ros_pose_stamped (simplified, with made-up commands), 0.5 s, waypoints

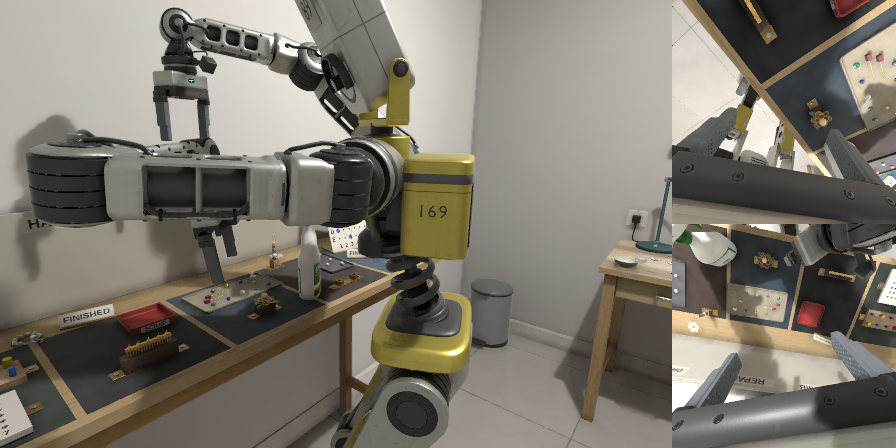R 459 11 403, 0 0 -100, 0 100 0, 110. L 321 105 161, -9 -13 -99, 36 -93 9, 110. Base. Camera -125 729 417, 32 -92 -24, -94 -33 0
right_pose: {position: {x: 0.4594, y: 0.0111, z: 0.4025}, orientation: {x: 0.000, y: 1.000, z: 0.000, w: 0.000}}
right_gripper: {position: 0.1100}
left_pose: {position: {x: 0.3208, y: 0.1046, z: 0.1613}, orientation: {x: 0.980, y: 0.180, z: -0.056, w: 0.057}}
left_gripper: {position: 0.1100}
base: {forward: 0.0000, left: 0.0000, turn_left: 0.000}

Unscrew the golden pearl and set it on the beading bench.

right_pose: {position: {x: 0.4595, y: 0.0111, z: 0.4028}, orientation: {x: 0.000, y: 1.000, z: 0.000, w: 0.000}}
left_pose: {position: {x: 0.3082, y: 0.0913, z: 0.1551}, orientation: {x: 1.000, y: 0.027, z: -0.004, w: 0.003}}
base: {forward: -0.0003, left: 0.0000, turn_left: 0.000}
